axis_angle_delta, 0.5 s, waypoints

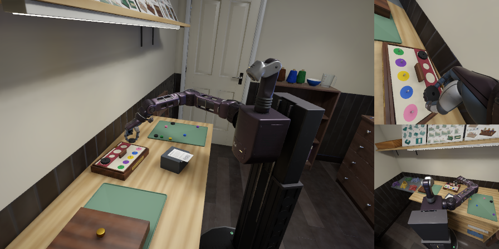R 587 -306 105, -1 1 -100, 99 14 -1, 21, tips 13 16 104, 13 61 105, 5 38 54, -9 35 48, -18 35 44. Base. Camera 566 743 669, -24 -88 -41, -97 22 8

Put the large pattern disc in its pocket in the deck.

position: 7.8 2.3 -3.4; rotation: -0.48 -0.87 -0.13 0.7; gripper: 0.6; thumb: 0.1 0.8 -0.1; index: 0.1 -0.7 -0.1; middle: 0.0 0.0 0.0; ring: 0.0 0.0 0.0; little: 0.0 0.0 0.0
base: 0.0 0.0 0.0
